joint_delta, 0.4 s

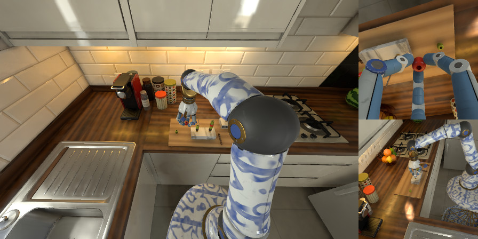R joints -27 16 -1 95 1 70 -28, 454 201 1068, 0 1 -100, 58 81 0, 18, tips 0 -17 147, 15 9 146, -15 9 147. Torso joints 522. Base. Camera 19 165 1547, 68 12 -72, 18 -98 0

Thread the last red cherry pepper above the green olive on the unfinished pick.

R564507475444504551412485t500503499i496498498m505497498 B500500500
